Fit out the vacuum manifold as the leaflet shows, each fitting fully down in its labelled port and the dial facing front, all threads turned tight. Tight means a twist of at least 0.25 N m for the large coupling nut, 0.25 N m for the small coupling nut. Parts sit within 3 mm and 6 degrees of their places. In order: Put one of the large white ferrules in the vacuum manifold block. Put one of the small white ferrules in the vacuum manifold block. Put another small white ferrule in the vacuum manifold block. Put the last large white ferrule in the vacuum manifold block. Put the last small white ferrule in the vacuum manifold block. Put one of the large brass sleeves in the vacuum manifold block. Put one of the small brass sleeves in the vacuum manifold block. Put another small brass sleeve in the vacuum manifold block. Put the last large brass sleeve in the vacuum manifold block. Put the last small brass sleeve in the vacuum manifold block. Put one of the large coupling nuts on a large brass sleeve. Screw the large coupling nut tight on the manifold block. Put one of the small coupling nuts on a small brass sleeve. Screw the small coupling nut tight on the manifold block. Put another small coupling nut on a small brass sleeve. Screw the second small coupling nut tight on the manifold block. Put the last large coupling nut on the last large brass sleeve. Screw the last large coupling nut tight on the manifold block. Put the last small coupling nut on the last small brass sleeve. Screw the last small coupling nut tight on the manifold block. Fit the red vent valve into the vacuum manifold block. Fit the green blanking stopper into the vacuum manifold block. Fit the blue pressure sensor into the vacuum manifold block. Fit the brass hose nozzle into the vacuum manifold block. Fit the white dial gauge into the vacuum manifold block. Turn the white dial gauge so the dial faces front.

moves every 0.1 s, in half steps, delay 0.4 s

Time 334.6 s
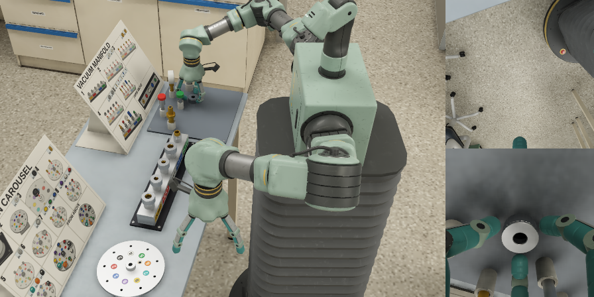C543 R472829679500600501469500405041t500472646i525515647m475514646e538744689 L492758460500600500501500600142t500582647i571459647m429459647e546675422

Rt500505498i493495497m507496497
Ri493496497m506497497
Ri494496497
Ri494497498m505497498
R502494500i493496497m507497497
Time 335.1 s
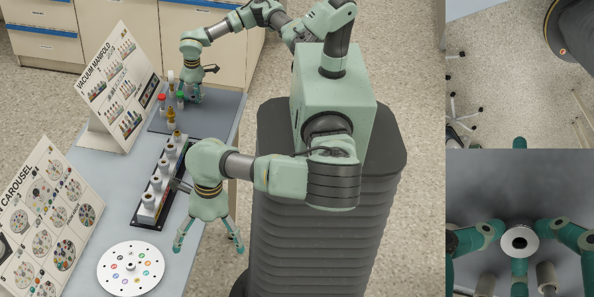C543 R473830679500600501469500405032t500476646i521512646m479512646e538744689 L492758460500600500501500600142t500582647i571459647m429459647e546675422

R502480498t500506498i492495497m508496497
R502460498498498500500i491495497
R500434498498494500500t500507498i491495496m508495497
R501416494500486500500
R500406484500476500500t500507497i490495495m509495496
R499408472500468500500i490495496
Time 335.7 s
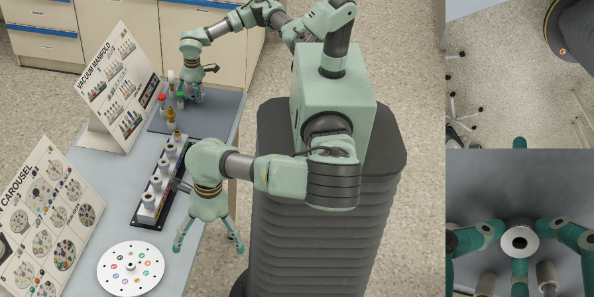C543 R473829679500600500469500405032t500476646i521512646m480512646e538744689 L492758460500600500501500600142t500582647i571459647m429459647e546675422

R496416453500462500500i492495497m508495497
R494428437500458500500i491495497
R490440418500454500500i490494496m509495496
R490452404500452498500
R487464396500452500500e446496481
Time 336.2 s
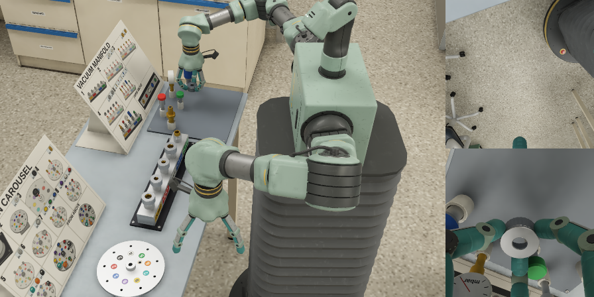C543 R472813676500600500482500402031t500476646i521512646m480512646e540739691 L492758460500600500501500600142t500582647i571459647m429459647e546675422

R487474390500452500500
R486482387500450500500
R488488386500450500500
R486492385500450500500
R488496386500450500500
